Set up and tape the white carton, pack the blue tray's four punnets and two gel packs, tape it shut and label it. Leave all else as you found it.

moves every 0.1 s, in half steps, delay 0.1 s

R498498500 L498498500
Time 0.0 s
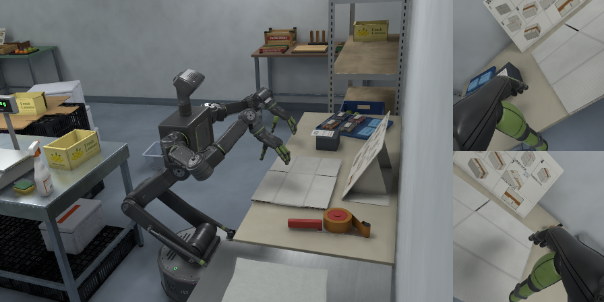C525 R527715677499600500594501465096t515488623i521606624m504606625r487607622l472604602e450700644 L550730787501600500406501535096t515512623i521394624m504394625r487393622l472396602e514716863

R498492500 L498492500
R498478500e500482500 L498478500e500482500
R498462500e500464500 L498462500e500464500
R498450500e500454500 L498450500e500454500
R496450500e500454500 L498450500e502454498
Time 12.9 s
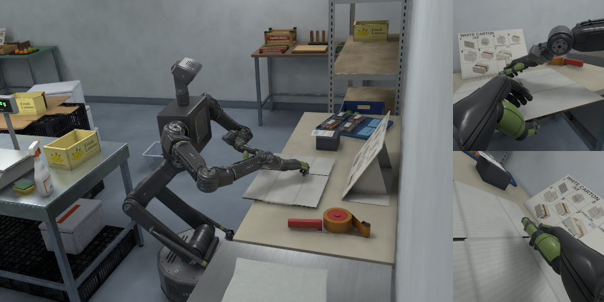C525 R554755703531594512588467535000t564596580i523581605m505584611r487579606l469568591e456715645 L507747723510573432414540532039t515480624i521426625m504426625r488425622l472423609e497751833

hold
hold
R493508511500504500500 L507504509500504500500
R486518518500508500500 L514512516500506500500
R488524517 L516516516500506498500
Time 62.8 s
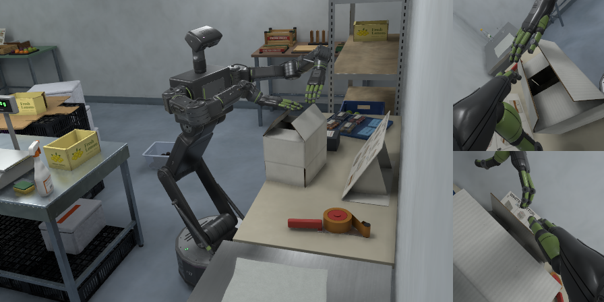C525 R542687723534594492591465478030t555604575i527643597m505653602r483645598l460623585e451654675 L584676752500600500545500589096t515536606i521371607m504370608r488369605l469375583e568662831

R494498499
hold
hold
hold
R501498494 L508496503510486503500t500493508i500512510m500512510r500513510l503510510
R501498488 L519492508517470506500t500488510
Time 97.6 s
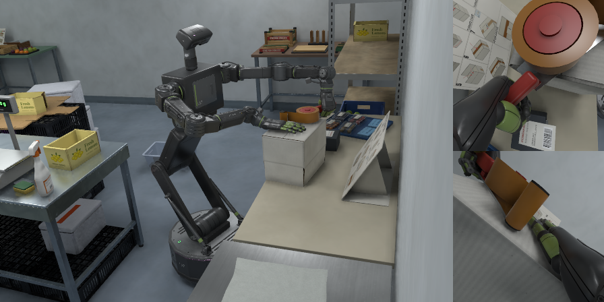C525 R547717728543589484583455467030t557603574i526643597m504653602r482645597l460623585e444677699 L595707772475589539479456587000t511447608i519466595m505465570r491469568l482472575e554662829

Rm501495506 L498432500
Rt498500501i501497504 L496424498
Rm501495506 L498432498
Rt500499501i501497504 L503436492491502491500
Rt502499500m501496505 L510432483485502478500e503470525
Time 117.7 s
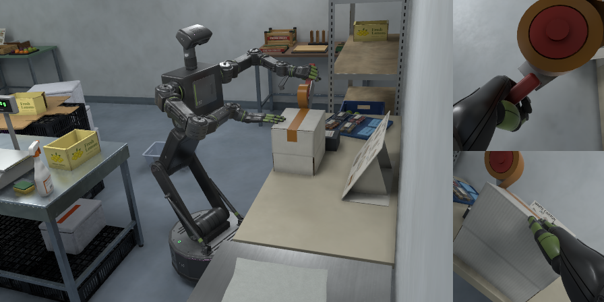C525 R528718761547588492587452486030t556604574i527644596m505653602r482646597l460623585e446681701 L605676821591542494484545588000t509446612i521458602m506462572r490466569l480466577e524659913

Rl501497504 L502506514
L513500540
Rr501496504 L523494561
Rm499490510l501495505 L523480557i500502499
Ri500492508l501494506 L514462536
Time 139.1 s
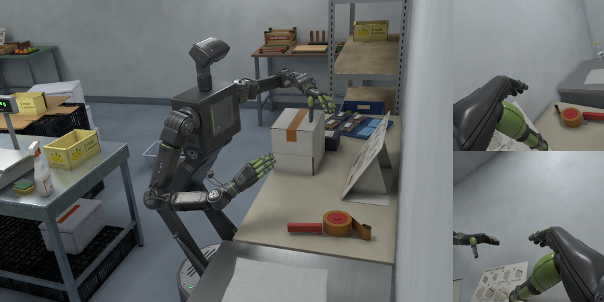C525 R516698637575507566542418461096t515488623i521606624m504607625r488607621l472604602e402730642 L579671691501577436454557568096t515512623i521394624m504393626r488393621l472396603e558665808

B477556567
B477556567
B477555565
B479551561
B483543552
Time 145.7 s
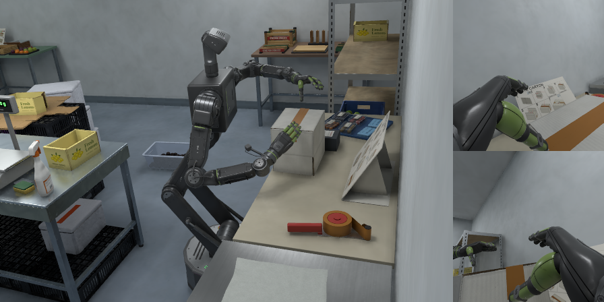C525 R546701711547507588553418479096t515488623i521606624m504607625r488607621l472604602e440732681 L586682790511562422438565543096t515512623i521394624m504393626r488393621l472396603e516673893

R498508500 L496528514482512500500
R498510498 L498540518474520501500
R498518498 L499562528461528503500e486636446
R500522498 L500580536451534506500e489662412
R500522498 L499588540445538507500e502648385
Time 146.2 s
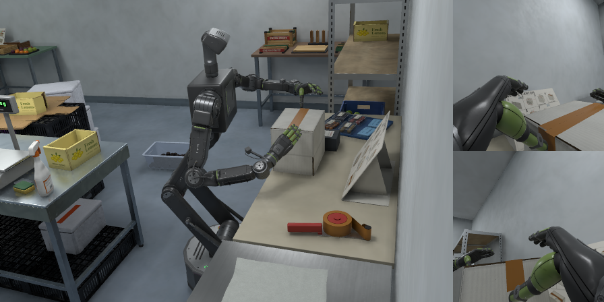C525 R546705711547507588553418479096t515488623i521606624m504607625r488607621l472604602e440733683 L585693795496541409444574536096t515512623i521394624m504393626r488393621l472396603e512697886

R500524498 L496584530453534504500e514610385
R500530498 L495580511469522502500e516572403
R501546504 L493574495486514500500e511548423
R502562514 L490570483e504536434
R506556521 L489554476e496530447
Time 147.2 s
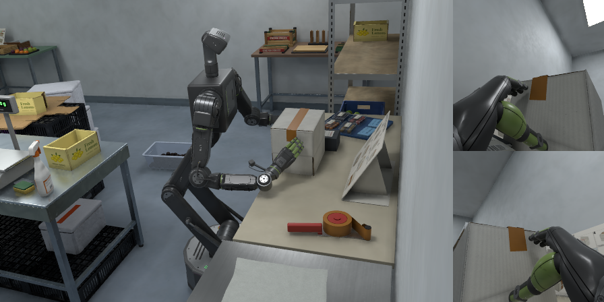C525 R549723718547507588553418479096t515488623i521606624m504607625r488607621l472604602e444737692 L581723795471507404448583522096t515512623i521394624m504393626r488393621l472396603e512730850

R507498521 L487498478
R504498517 L488498482500502500500
Rm501497502 Lm501502501
Rm501496502
L492500485i501500500
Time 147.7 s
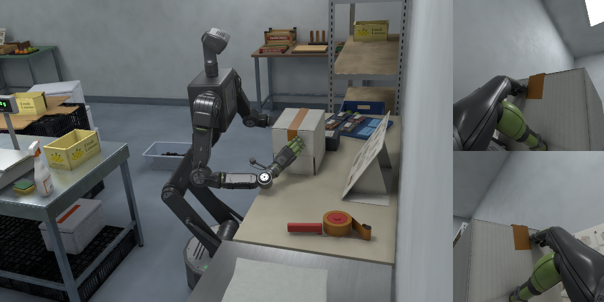C525 R551723721549506587552418477096t514487622i521606624m503609624r488607621l472604602e444738695 L580722792473506404447582520096t514513623i521394624m503393624r488393621l472396603e510731849

Rm501496502
R500496516t501502500m502495502 L492496485t502498501i501500500m502502502
R500490516m502495503 L490490485
R502480516500496504500 L490480485504504502500m502502502
R502470516504494515500t502503501m502494503 L490472483508504513500m501503502
R500464514509494525500t503504501i501499500m502493502 L490466481513506526500t503498501
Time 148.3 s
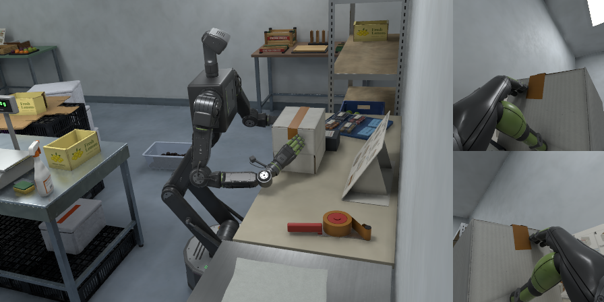C525 R551720721549506587554420475096t513487622i521606624m504609625r488607621l472604602e444737695 L580720792474506404445581520096t514513623i521395624m504392625r488393621l472396603e509731850

R501462510512494536500t504505502 L489462478518506534500
R503460504517494542500m502491502 L487462472519504541500
R505464495521492545500t503506502 L486468464520504547500m501504502e491470557
R505472489522488547500t503506501m501491502 L485474458518506551500e501462559
R508482485524488549500t502505501i499500500 L485482456518506555500t503498501
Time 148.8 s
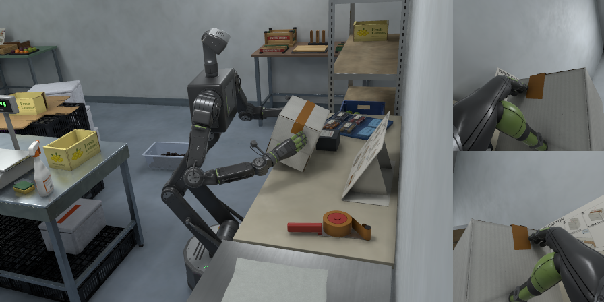C525 R552711717544509589579449466096t516487622i522605624m504609625r488607621l472604602e439730678 L580711789471509405419551529096t515512623i521395624m504392625r488393621l472396603e505727862

R506490485528488552500m501490503 L484494454515506556500i500498500m501505502
R506500485530488554500e521418408 L484504454515506560500
R506512485531490556500t501504501m502489503e525422425 L482514453515504562500m501506502
R506526485533490558500i500501500m502488503e530422435 L480528453514502564500m501507502
R506542485533490558500t500504501m501487503e533430448 L480544453514502566500i500501500
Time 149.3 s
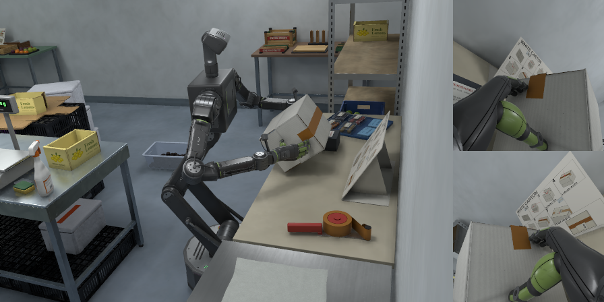C525 R554712708536504593593503464096t516488622i521605624m505609625r488607621l472604602e441709653 L580712781469504405405498531096t515512623i522393624m505392625r488393621l472396603e508714876

R504556484531492558500e535442460 L480558451512500568500
R504554484531492560500m501486503e541446465 L480558451512500568500m499508502
R504536486533494562500e545438465 L478540451512498568500
R503512488531496560500t499503500m501485502 L480514451512496568500t501499501i500498500m499506502
R501484488531496560500m500484502 L480488451512496568500t500495502i500499500m499503501
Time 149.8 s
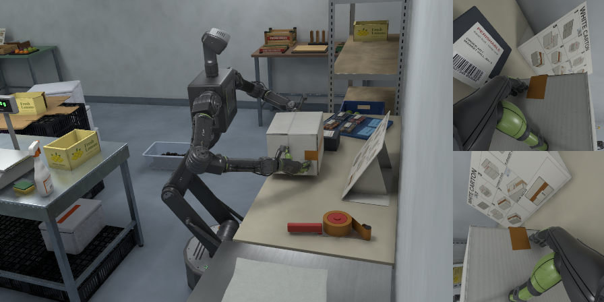C525 R556725699536498593574561473096t517489623i521606624m505609625r488607621l472604602e450691641 L579725773476498403423440520096t516513623i521395624m505392625r488393621l472396603e520700881

R501472488529496560500 L480474453512494566500t500490503i499503501m499504501
R503474488527498558500t498503501m499484503 L481476455512492564500t500492502
R505484491525500556500m499484503 L483486458511492560500t500494502i500501500m500503501
R505492493525500556500m499483503 L485496458511492560500t500496501i500500501
R505500493524500553500 L487506458513490558500t500497501m499503501
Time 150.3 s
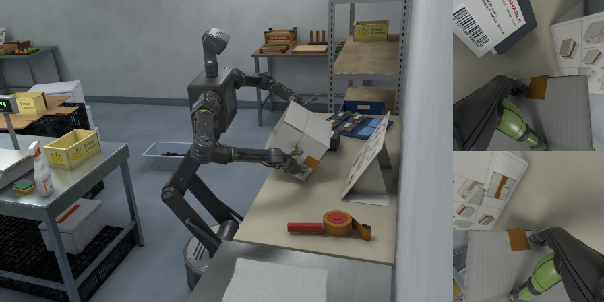C525 R557722689540500592529595487096t516490623i521606624m505608625r488607621l472604602e456678637 L577721765487498401468406506096t515512623i521396624m505392624r488393621l472396603e533686878

R507508493522500551500 L487514458513490556500e542496457
R507514493522502553500t499502500m499483503 L487520460511490556500t500497501i500499500m499502501e540500453
R509522495522502553500 L487528460513490556500
R508528501520502551500m498483503 L486534464514492554500t499497501
R507532511520502547500 L489536474510496550500t499494502i500502501
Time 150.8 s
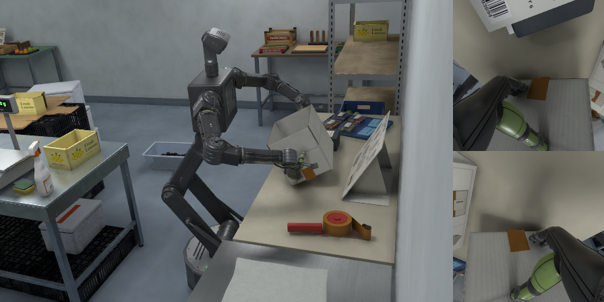C525 R558729681541510591479598499096t515492623i521606624m506607625r488607621l472604602e467681638 L576728758496507400519402492096t517514623i521395624m505393624r488393621l472396603e542685868

R506530521519502541500m497483503 L492536483509500545500t498492502i500503501m499502501
R505532525519502539500t500498500 L492536485507500541500
R507526523516502530500t500497500 L490532485506500533500t498494502i500501500
R507518523514502518500t500496500 L490524485504500521500t498495502i500499500
R507512523 L490520485499500510500
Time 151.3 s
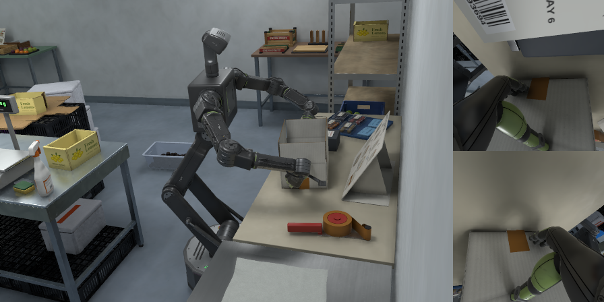C525 R558739681536517592445584506096t515490623i521606624m505605626r488607621l472604602e480686643 L577738757494514401552416485096t519514623i521398625m505394624r488393621l472396603e546690859

R505510523 L488518484498500504500t497495502m500500502
R506508517t501500500m498490502 L491514491t498495502i500499500m500497502
R504500502508506499500m499494502 L498506504
R499494488m500497502 L502500518t499496501
R495488477m500500501 L505492529t500497501i500499500
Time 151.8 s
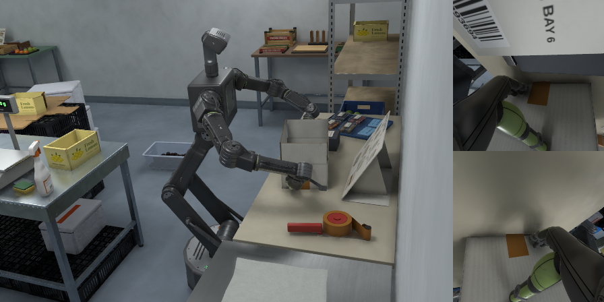C525 R558741680536515592444582509096t515488623i521606624m502595627r488607621l472604602e483689644 L576741758492514401555418484096t515513623i521396625m504395626r488393621l472396603e546692858

R489480472m501508499 L506480533t500501500i500498500m500499500
R491464477m501511498 L503466527
R492448481 L503450523
R494428483m501505498 L504428521e501462522
R496408485m501502499e490460485 L504408517
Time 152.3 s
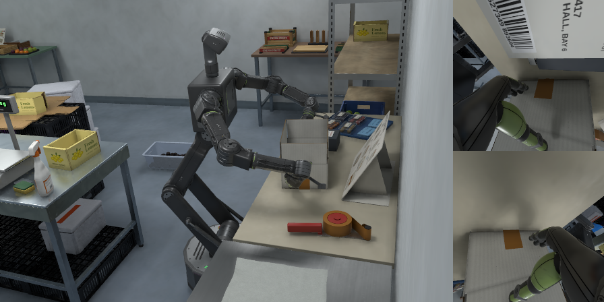C525 R556732673538513592444582511096t515488623i521606624m503605626r488607621l472604602e480686642 L578732765493514401555418485096t515512623i521396625m504394626r488393621l472396603e544689863

R495388489 L503390512
R495400493 L501400510
R496444498 L499444506
R500482502 L500484502
hold
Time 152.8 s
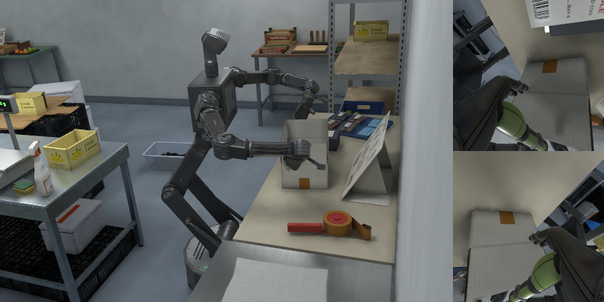C525 R556711671538514591444582511096t515488623i521606624m504606625r488607621l472604602e477677639 L578711768494514401555418485096t515512623i521396625m504394626r488393621l472396603e545678868

hold
hold
hold
L498498504
hold
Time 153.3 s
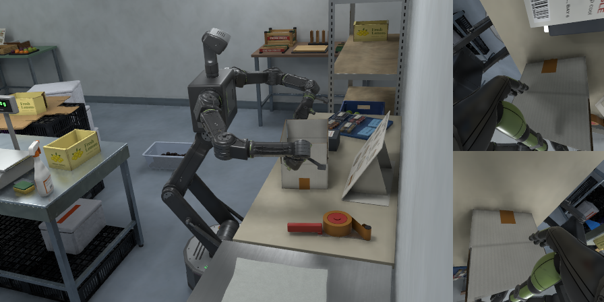C525 R556711671538513592444582511096t515488623i521606624m504606625r488607621l472604602e477677639 L578711767493513401555418485096t515512623i521396625m504394626r488393621l472396603e545678868

hold
R500518482498502482500 L507498521503508492500t500497501i500503501m500503500r500504500l500503502
R503536460496504463500 L519496539508518485500t500496502i500505501m500505500r500506500l500504502
R501544446493506457500 L525494545510522483500i500504500r500506500
R501542444491506457500 L523494541510522481500t500496501m500504500
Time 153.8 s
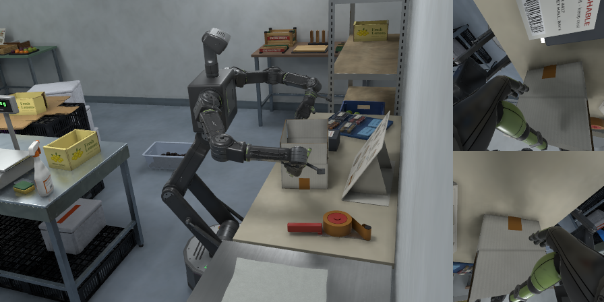C525 R557717665541508591460591511096t515488623i521606624m504606625r488607621l472604602e474678639 L581711773486518403547415478095t515509624i521401626m504398626r488398621l472400604e545677868

R497540439489508454500 L525494545510522481500t500491502m500501500
R498536435486508450500 L526494550511524479500t500498500i500495498m500502499l500497499
R495530429480508447500 L530494554511528477500t500493501i500496499m500502500l500500501
R493522427476508447500 L531494556511530475500t500484501i500502500m500505500
R491512424469508444500 L535494561513530473500t499500500i500495499m500501500e509476491
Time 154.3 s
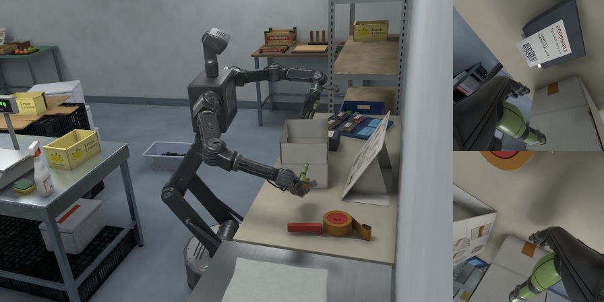C525 R557726647548498588505600499096t515488623i521606624m504606625r488607621l472604602e466682638 L588711787469532411522411460084t515501625i521404627m504401625r488400621l472399604e547673866

R491502426461508443500 L534494565515532474500t500508499i500496498m500499500e509472491
R490488432452506444500 L536492569516534472500t500512498e507476493
R487476438444506447500 L538494571516536470500i501496498e504476497
R488464450438504448500 L541494576516538468500i501495498m500499500
R488456466435502454500e448482500 L539492575516538468500
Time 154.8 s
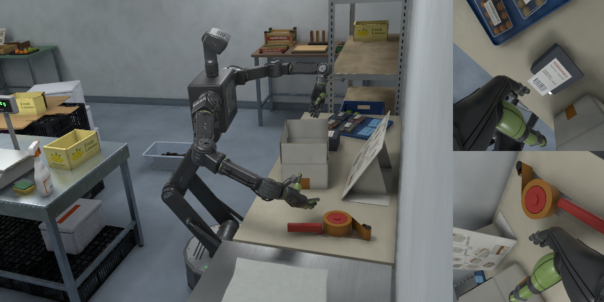C525 R555725627554508584552575459096t515488623i521606624m504606625r488607621l472604602e456681638 L598710805454554430484417447088t515505625i521404627m504401625r488400621l472402606e549666865

R490456481444500465500 L533492562514530471500
R493466495455498476500 L524496547513524479500i500495498
R496468501462498481500 L519498539510520483500
R494470501464498481500 L520496537508520483500
R492474503467496486500 L514498534508516485500
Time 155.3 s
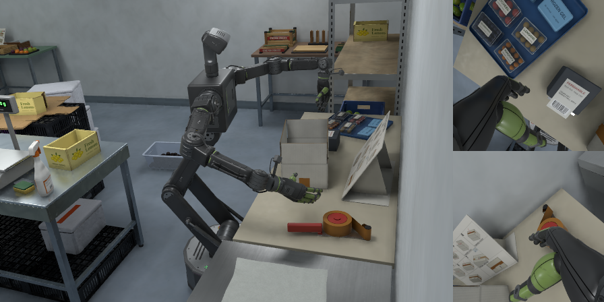C525 R554716623558530576569532435096t515488623i521606624m504606625r488607621l472604602e446673637 L606710821452572450453431446089t515506624i521403627m504401625r488400621l472402606e548663866

R491478507473496491500 L511498528506512487500
R493480509477496491500e481506504 L511496526505512489500
R493482511477496491500e475514507 L511496526505512491500
R493480509475496491500e477520507 L511496526505512491500
R493480509475496491500e477526509 L511496526505512489500
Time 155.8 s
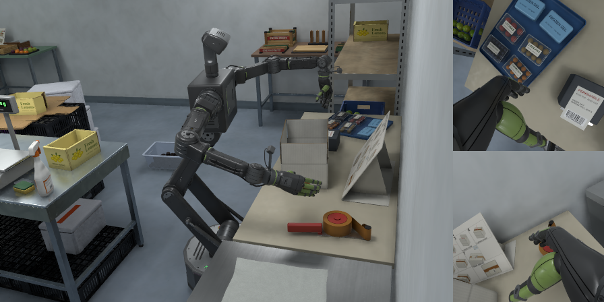C525 R553712624559543569573508432096t515488623i521606624m504606625r488607621l472604602e440671638 L610710828455580460439440449089t515506624i521403627m504401625r488400621l472402606e547662868

R492470517465492488500e472532513 L516496534508518485500
R486460533447486485500e462530517 L524496553511528477500
R483452544433482484500 L530496568514534471500
R479454554431478486500 L530496568516534470500
R479460560435474488500 L530496564514532471500
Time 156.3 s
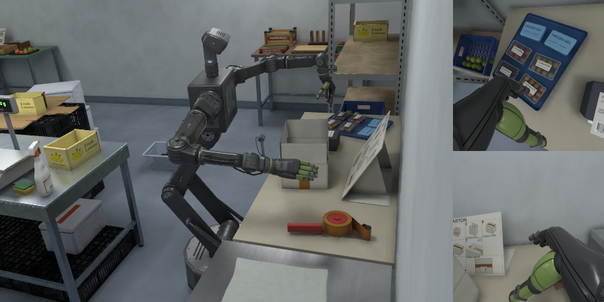C525 R550704631558563551579470447096t515488623i521606624m504606625r488607621l472604602e431678642 L616709842464591479418458461089t515506624i521403627m504401625r488400621l472402606e543661872

R478468562443472491500 L529496562513530473500
R479474560448472496500 L525498557513528475500
R477476560452474496500 L522496551511526477500
R477480560458474497500 L520496547511524479500
R474484561462472499500 L519498545511522479500
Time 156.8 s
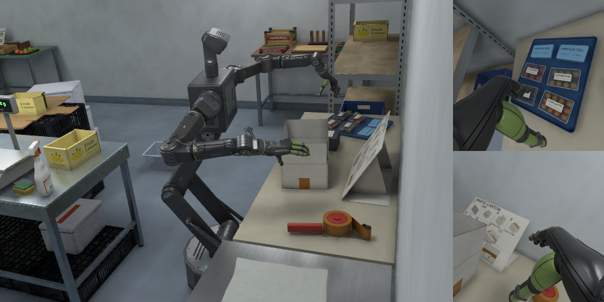C525 R544697647553580528584447491096t515488623i521606624m504606625r488607621l472604602e424682645 L625709858483599498403483482089t515506624i521403627m504401625r488400621l472402606e537662879

R473486559466472502500 L519498543508522481500
R473486557467472504500 L517496540508520483500
R479490544475480503500 L512498532508516487500
R489494521488490501500 L504498515
hold
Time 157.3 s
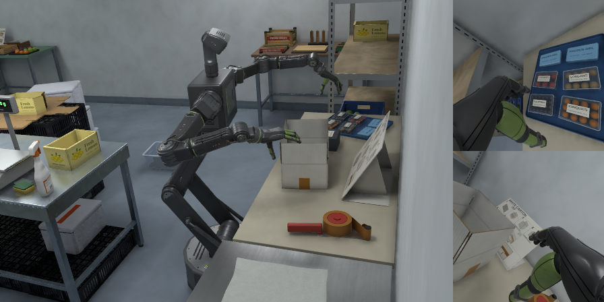C525 R537694660548587514583450525096t515488623i521606624m504606625r488607621l472604602e422683647 L630709869498600508400498499089t515506624i521403627m504401625r488400621l472402606e533664883

hold
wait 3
R498498500 L498498500
hold
hold
L496518487498516500500
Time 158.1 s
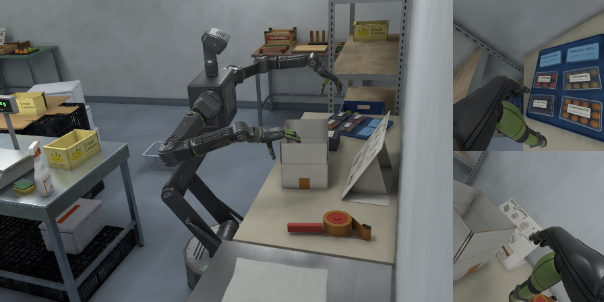C525 R537694660548587514583450525096t515488623i521606624m504606625r488607621l472604602e422683647 L630709869498600508400498498089t515506624i521403627m504401625r488400621l472402606e533664883

L493540473496534501500e498506502
R500498500 L490556465495548505500
L489564458495556505500
L487574454495560505500
L489572456495560505500
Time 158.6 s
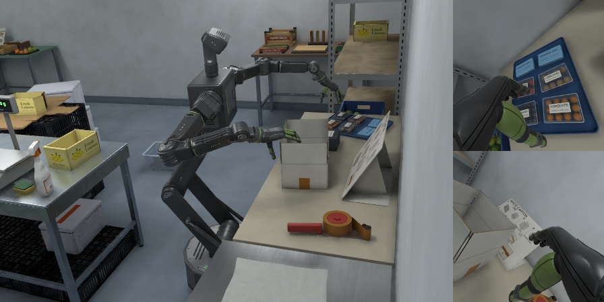C525 R538694660548587514583450525096t515488623i521606624m504606625r488607621l472604602e422683647 L628723860497600506407495537089t515506624i521403627m504401625r488400621l472402606e534667882

L490560463496552503500
L491546471496540503500
L494524485498522502500
hold
hold
